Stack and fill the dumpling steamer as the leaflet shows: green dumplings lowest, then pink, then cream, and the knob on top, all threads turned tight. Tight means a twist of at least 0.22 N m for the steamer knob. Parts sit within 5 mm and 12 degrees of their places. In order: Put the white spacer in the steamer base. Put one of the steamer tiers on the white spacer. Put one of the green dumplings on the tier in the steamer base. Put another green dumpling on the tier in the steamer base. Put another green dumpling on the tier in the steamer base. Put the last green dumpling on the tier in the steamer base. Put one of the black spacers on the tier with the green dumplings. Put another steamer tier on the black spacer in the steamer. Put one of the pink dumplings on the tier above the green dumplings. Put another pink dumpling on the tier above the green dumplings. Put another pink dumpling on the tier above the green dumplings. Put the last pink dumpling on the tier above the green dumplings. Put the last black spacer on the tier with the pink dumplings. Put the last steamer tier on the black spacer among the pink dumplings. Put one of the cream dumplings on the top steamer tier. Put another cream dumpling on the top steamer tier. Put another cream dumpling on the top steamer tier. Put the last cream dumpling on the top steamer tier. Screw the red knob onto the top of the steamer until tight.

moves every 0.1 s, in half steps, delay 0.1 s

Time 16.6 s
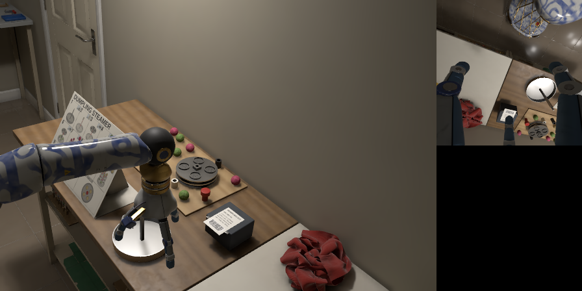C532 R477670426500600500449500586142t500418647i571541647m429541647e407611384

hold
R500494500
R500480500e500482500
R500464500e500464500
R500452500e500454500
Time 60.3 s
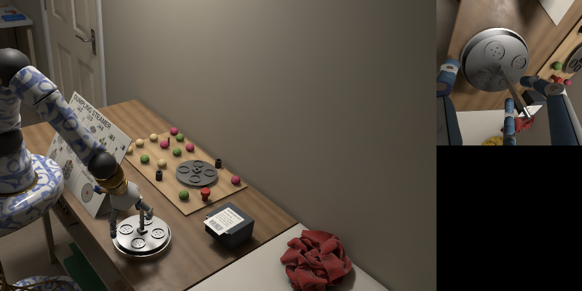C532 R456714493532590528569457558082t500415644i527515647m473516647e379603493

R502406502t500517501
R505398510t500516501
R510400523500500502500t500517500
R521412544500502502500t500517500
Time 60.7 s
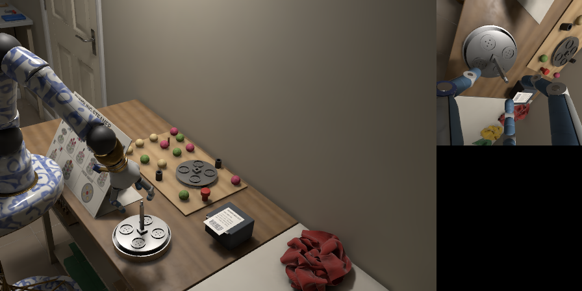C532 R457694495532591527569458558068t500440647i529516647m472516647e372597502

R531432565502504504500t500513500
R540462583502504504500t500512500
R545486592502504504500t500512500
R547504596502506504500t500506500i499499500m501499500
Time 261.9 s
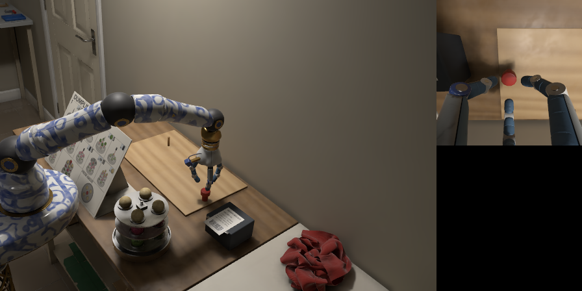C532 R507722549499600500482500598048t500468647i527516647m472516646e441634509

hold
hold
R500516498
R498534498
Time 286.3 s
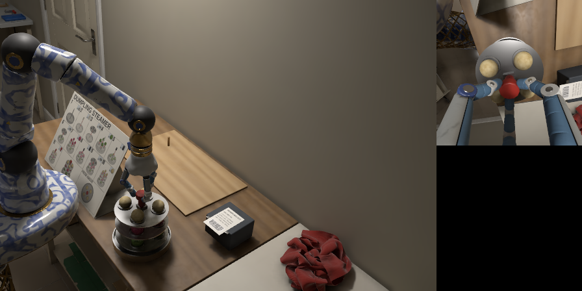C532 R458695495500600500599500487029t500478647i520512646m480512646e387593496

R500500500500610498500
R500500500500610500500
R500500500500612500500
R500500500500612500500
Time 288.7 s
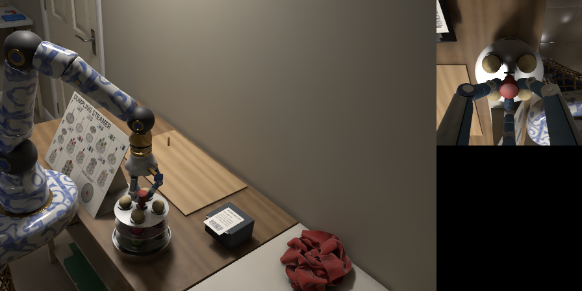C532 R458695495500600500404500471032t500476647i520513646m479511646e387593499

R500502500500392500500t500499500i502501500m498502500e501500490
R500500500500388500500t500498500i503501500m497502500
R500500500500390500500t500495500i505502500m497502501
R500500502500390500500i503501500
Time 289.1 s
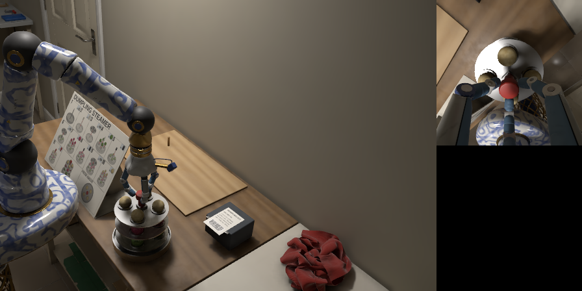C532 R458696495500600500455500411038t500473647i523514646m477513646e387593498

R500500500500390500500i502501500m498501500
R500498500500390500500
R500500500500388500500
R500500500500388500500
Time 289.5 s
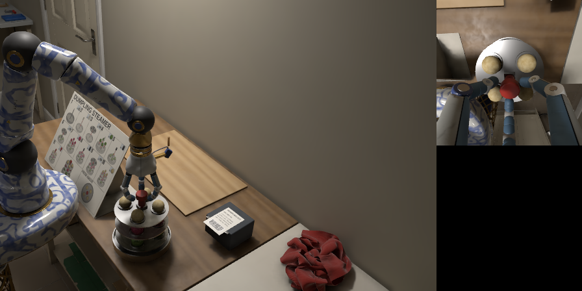C532 R458696495500600500535500406043t500470647i525515646m475514646e387593498

R500500500500390500500
R500500500500390500500e499502488
R500500500500388500500
R500498498500388500500
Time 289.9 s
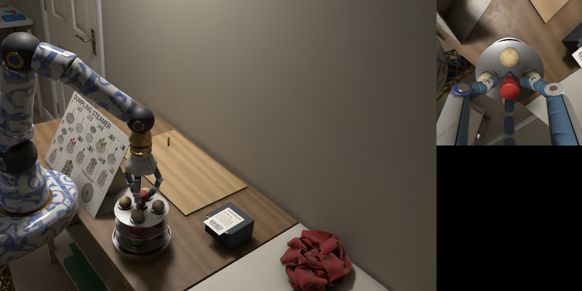C532 R458696495500600500592500461043t500470647i525515646m475514646e387593496

R500498500500390500500
R500500500500390500500
R500500500500390500500
R500500500498388500500
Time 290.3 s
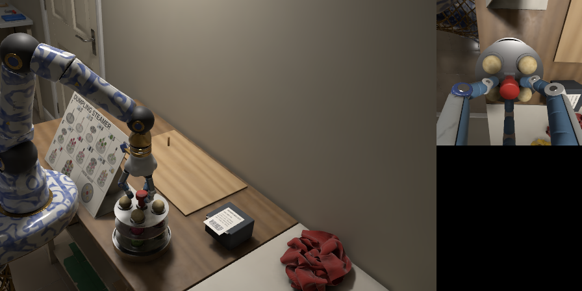C532 R458696495500600500595500531043t500470647i525515646m475514646e387593495

R500500500498388500500
R500500500500390500500
R500500500500390502500e501502484
R500500500500390500500
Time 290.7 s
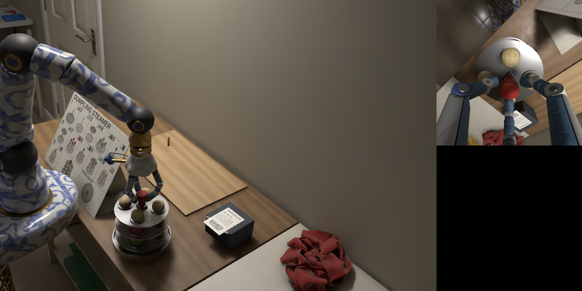C532 R458696495500600500532500595043t500470647i525515646m475514646e387594493

R500500500500390500500
R500498500500388500500
R500498500500390500500
R500500500500390500500
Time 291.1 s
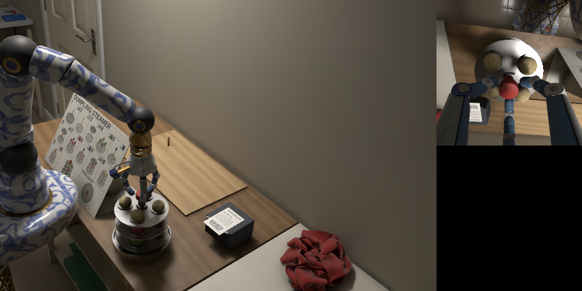C532 R458695495500600500453500588043t500470647i525515646m475514646e387594491

R500500500500390500500e501502482
R500500500500396500500
R500500500500434500500
hold
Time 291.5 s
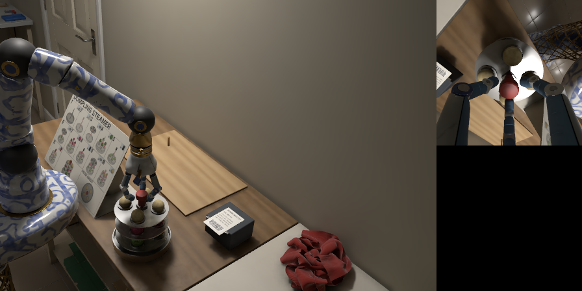C532 R458696495500600500407500538043t500470647i525515646m475514646e387594488

R500500500500496500500
hold
hold
Rt500504499i498498500m502499500
Rt500506499i496497500m504498500
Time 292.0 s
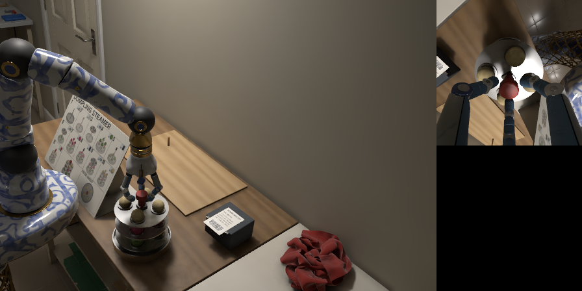C532 R458696495500600500407500536042t500471647i525515646m475514646e387594488

hold
Rt500505500i496498500m504498500
Rt500499500i496498500m504498500
Rt500499500i496498500
Rt500501500i499499500m501500500
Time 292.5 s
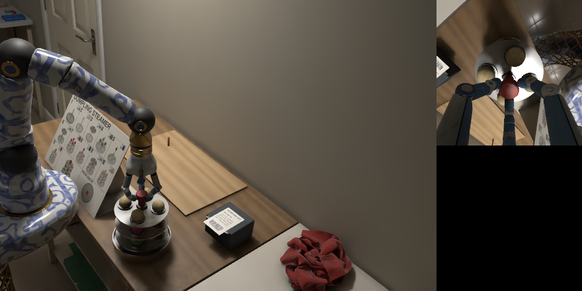C532 R458696495500600500407500536032t500475647i521512647m479512647e387594488

Rt500506499i495497498m504497498
Rt500509497i491495495m509495496
Rt500507498i492496496m507496497
R500500500500508500500
R500500500500546500500t500506498m507496497
R500500500500586500500
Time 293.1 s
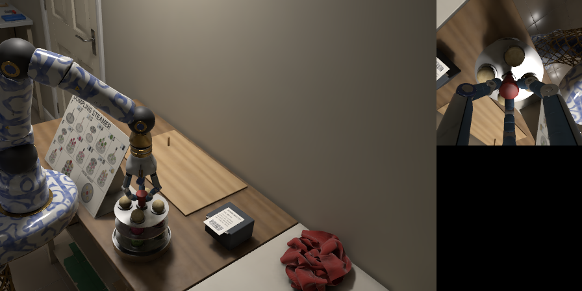C532 R458696495500600500409500542030t500477647i520511646m480512646e387594488

R500500500500608500500t500507497i491495496
R500500500500612500500i490495496m509494496
R500498500500612500500t500508496i489494495m510494495
R498498500500610500500t500508497
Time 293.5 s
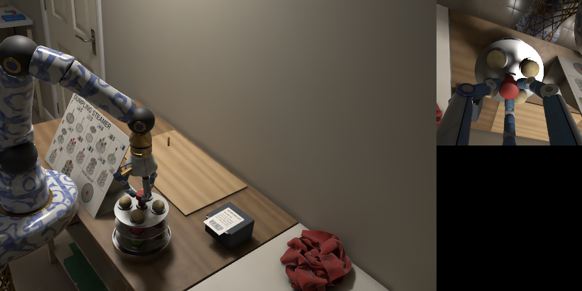C532 R458696495500600500475500597030t500477646i520511646m481512646e387594492

R498500500500610500500
R500498500500612500500
R500498500500612500500e502500500
R500498500500612500500
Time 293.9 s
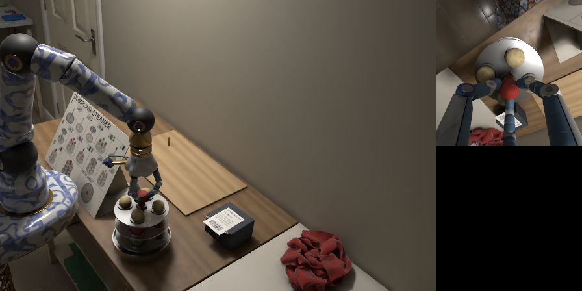C532 R459696495500600500545500589030t500477646i520511646m481512646e387593494

R498498500500612500500
R498498502500610500500
R500500500500610500500
R500498500500612500500
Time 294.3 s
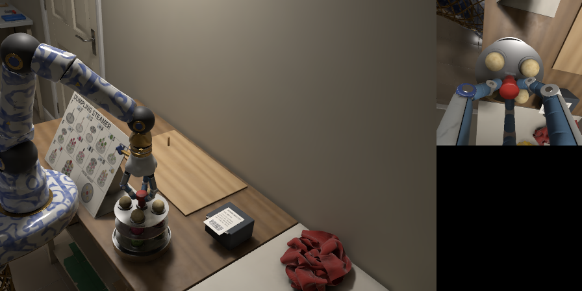C532 R458696495500600500598500518030t500477646i520511646m481512646e388593495

R498498500500612500500i489495496
R498500500500610500500
R498498500500610498500
R500498500500612498500
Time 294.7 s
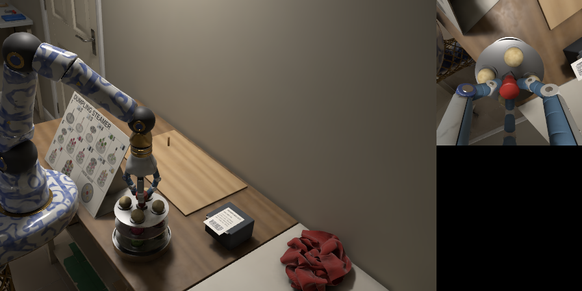C532 R458696495500600500580500440030t500478646i520512646m481513646e388593497

R500500500500612500500
R500500500500612500500
R500498500500612500500
R498498500500610500500e498500498
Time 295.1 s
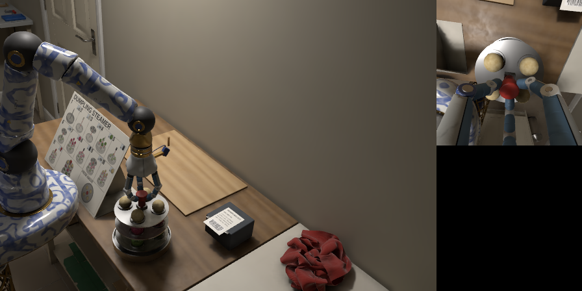C532 R458696495500600500510500401030t500477646i520512646m481512646e388593498

R498500500500610500500
R498500500500612500500
R500498502500612500500i488496495m508493496
R500498500500612500500
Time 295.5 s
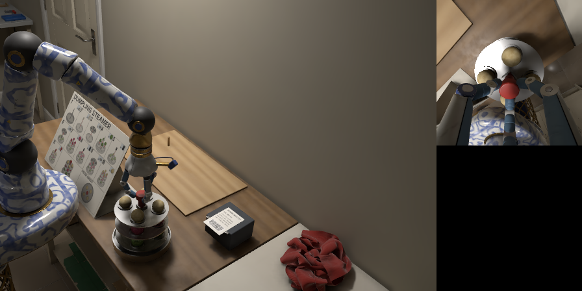C532 R458696495500600500443500418030t500477646i520511646m481512646e388593498

R498500500500612500500
R498500502500604500500
R500498502500564500500
R500498502500524500500
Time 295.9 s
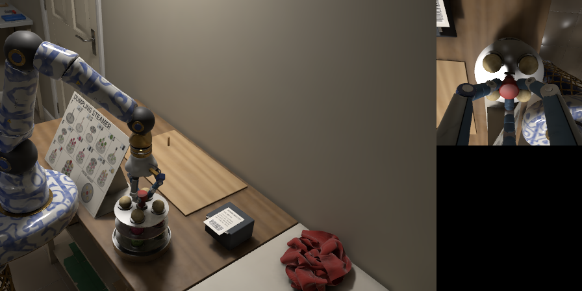C532 R458696495500600500401500483030t500477646i519512646m480512646e388593499

hold
hold
R498498502500496500500t500506497i492497496m507496497
R498498502500488500500t500502499i497499499m502499499
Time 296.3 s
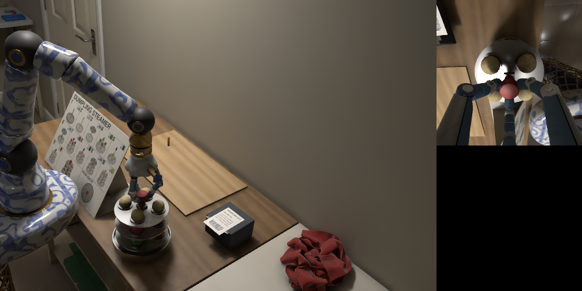C532 R458696495500600500401500485030t500477646i519512646m480512646e388593499

R500498502500452500500t500499500i501500500m499500500
R500498502500412500500t500499500i501501500m499501500
R500500500500390500500t500498500i502500500m498501500
R500500500500388500500t500498500i502500500m498502500
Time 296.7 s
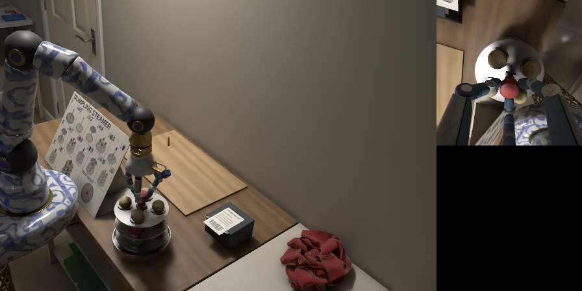C532 R458696495500600500417500445033t500475646i521514647m479512646e388593499

R500500500500390500500t500496500i503501500m497502500e499502490
R500500500500388500500
R500500498500390500500
R500500500500390500500i502501500m499501500
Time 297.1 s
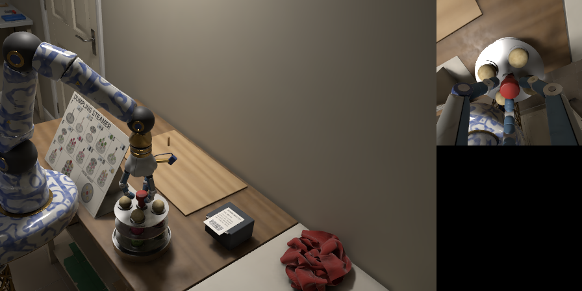C532 R458696495500600500494500400040t500471646i524515647m476514646e387593498

R500500500500388500500i501500500m498501501
R500500500500388500500t500499500i501500500
R500498500500390500500
R500498500500390500500
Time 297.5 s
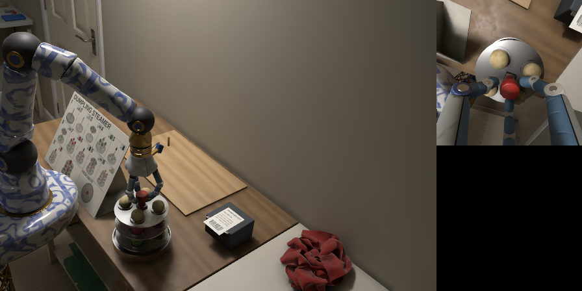C532 R458696495500600500562500421042t500471646i525515647m475515647e387593497

R500500500500390500500
R500500500500390500500e501500488
R500500500500388500500
R500500500500390500500
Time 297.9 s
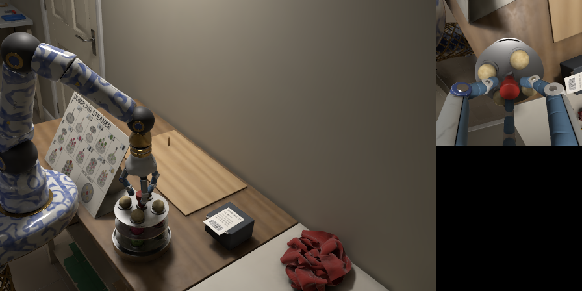C532 R458696495500600500600500501043t500470646i525515647m475515647e387593495

R500500500498390500500
R500500500498390500500
R500500500500390502500
R500500500500390502500
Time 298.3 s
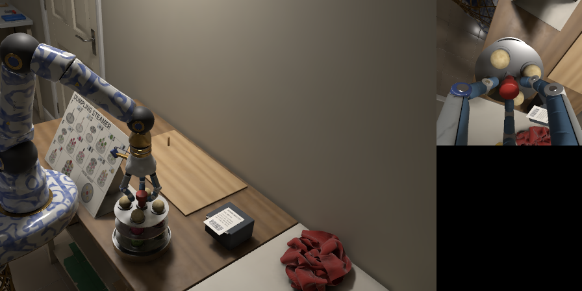C532 R458696495500600500574500567043t500470646i525515647m475515647e387593495

R500500500500388500500
R500498500500388500500e497502486
R500498500500390500500
R500500498500390500500
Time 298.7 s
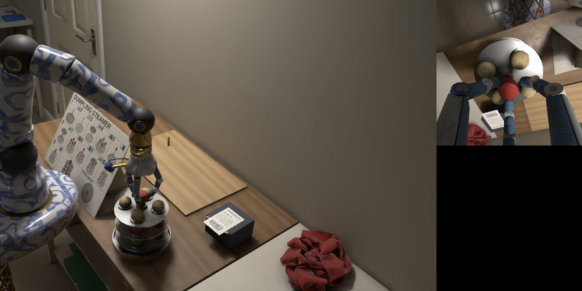C532 R458696495500600500502500600043t500470646i525515647m475515647e387594493

R500500500500390500500
R500500500500390500500
R500500500500388500500
R500500500500398500500e499502482
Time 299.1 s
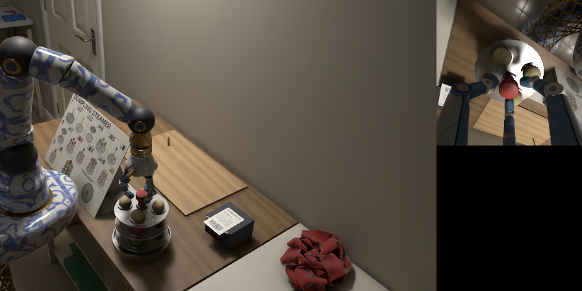C532 R458696495500600500428500570043t500470646i525515647m475515647e387594491

R500500500500436500500
R500500500500476500500
hold
hold
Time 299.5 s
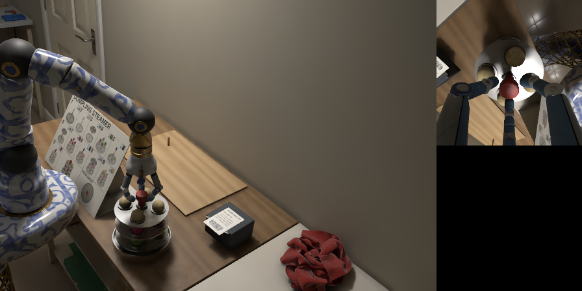C532 R458696495500600500407500536043t500470646i525515647m475515647e387594488

Rt500502500i497498500m503498500
Rt500505500i495497500m505497500
hold
Rt500505500i495497500m505497500
Rt500505500i495497500m505497500
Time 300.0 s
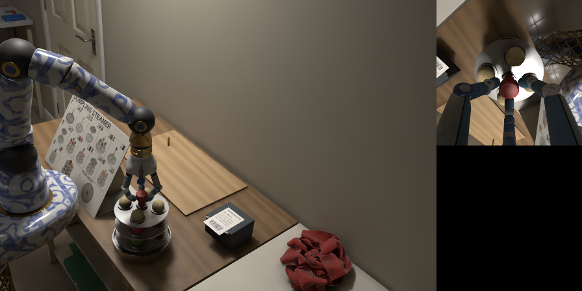C532 R458696495500600500407500537034t500475646i521512647m479512647e387594488

Rt500499500i499500500m505497500
Rt500503499i495497498m504498498
Rt500506497i491495495m508495495
R500500500500506500500
R500500500500544500500m507496496
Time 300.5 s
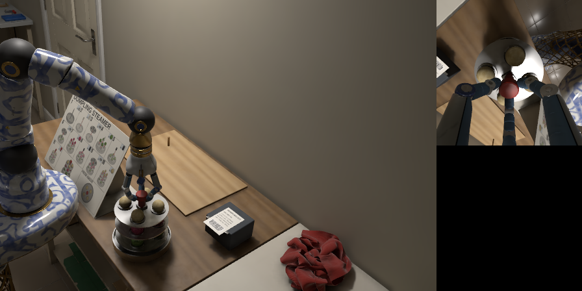C532 R458696495500600500407500537031t500476647i520512647m481511647e387594488

R500498500500584500500i492495497
R500498500500604500500t500506498m508495497
R500498500500606500500t500507497i491495496m509495496
R500498500500606500500t500508497i489494495m510494495
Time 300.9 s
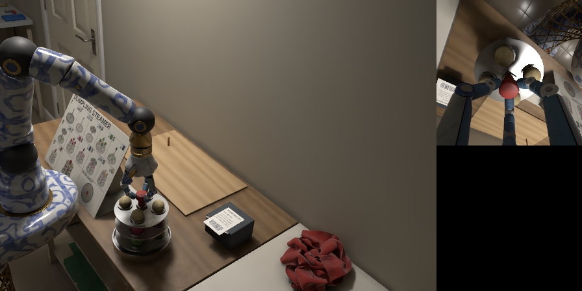C532 R458696495500600500445500583030t500476646i520511647m481511646e387594491

R498498500500608500500t500509497
R498498500500608500500m510493495
R498498500500608500500
R498498500500606500500
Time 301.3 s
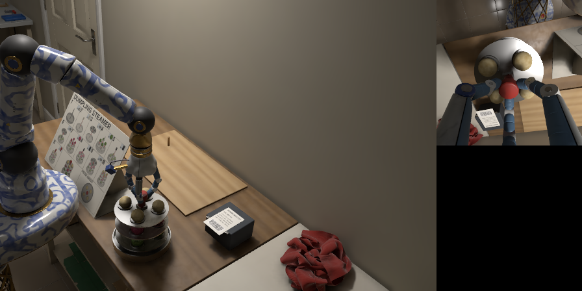C532 R459696495500600500520500598030t500476646i519512646m481511646e387593494

R498498500500606500500
R498498500500608500500e500500500
R498498500500608500500
R498498500500606500500
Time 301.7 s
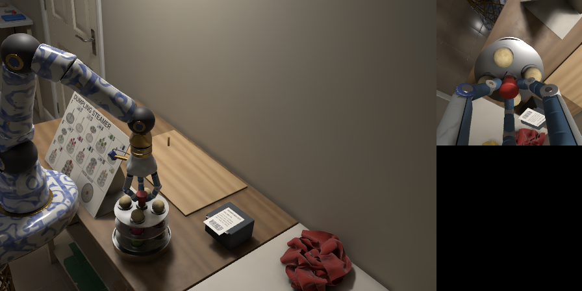C532 R459696495500600500578500562030t500477646i519512646m480511646e387593495

R498498502500606500500
R498498502502608500500
R498498502500608500500
R498498502500606500500
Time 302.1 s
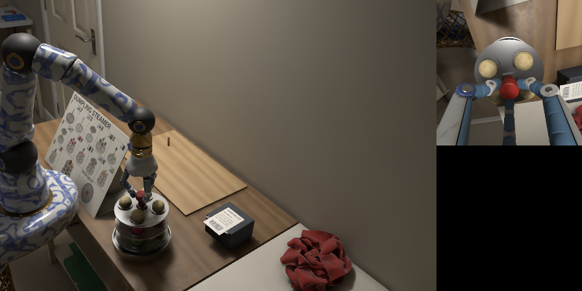C532 R459696495500600500599500488030t500477646i519512646m480512646e388593496

R498498502500606500500
R498498502500606500500
R500498502500608500500
R500498502500608498500
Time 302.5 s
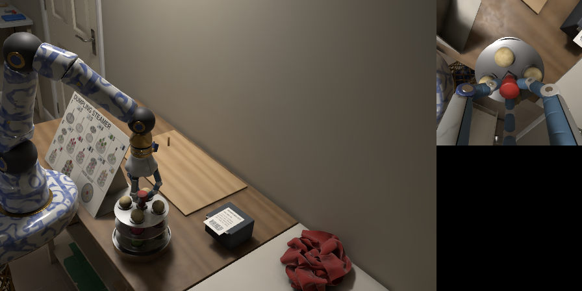C532 R458696495499600500562500421030t500477646i520512647m481512646e388593497

R500498502500608498500
R500500502500608500500t500507497i487496495m509489495
R500500502500608500500i485499495m507487495e500500498
R498498500500606500500i484501495m506485495
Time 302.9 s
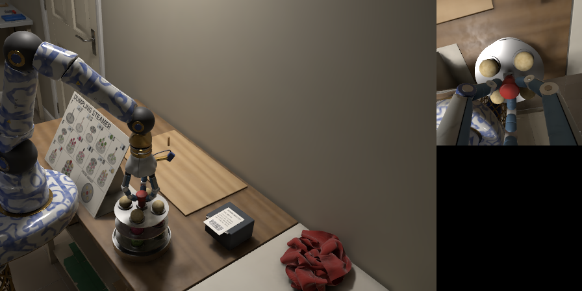C532 R458696495500600500487500401030t500478646i522507646m483516646e388593498

R500500500500482500500
R500500502i485503495m506484495
hold
Ri489498496m510490495
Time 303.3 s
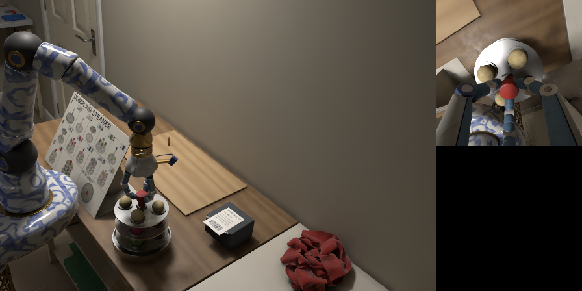C532 R459696495500600500474500403029t500477646i518511646m479511647e388593498

hold
Rt500505498i492498497m508492496
R496500504500496500500t500502499i497499499m503497499
R494500504500488500500t500499500i500501500m499500500
R496502504500458502500t500499500i501501500m499500500
R498502502500426502500t500498500i500501499m498501500
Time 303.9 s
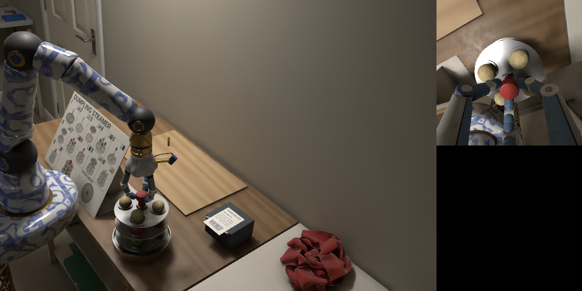C532 R458696495500600500478500403031t500477646i520512647m479512647e387593498

R500502500500410500500t500497500i501500499m497502500
R498500500500408500500t500496500i502499499m496502500
R498500500500408500500
R500500500500408500500t500499500i502500500m498501500
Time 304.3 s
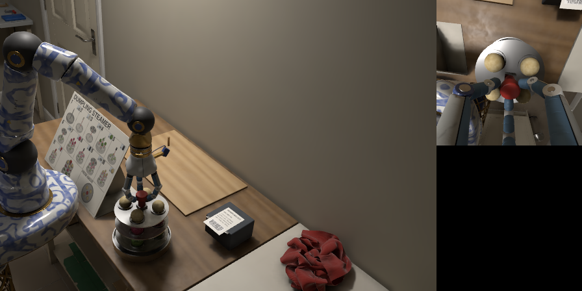C532 R458696495500600500537500407037t500474646i522514646m476513647e388593498

R500500500500408502500
R500498500500410502500t500499500i502501500
R502498500500410500500m500501500
R500500500500414500500
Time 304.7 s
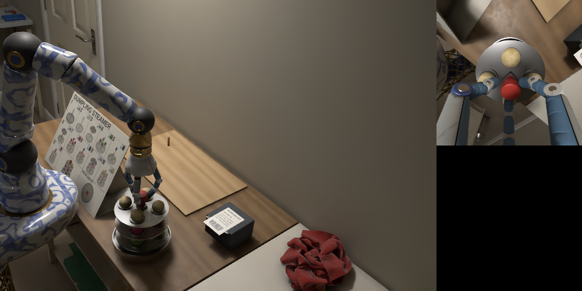C532 R458696495499600500587500451040t500472646i524514646m474514647e388593497

R500500500500446500500
R500500500500480500500t500499501
hold
hold
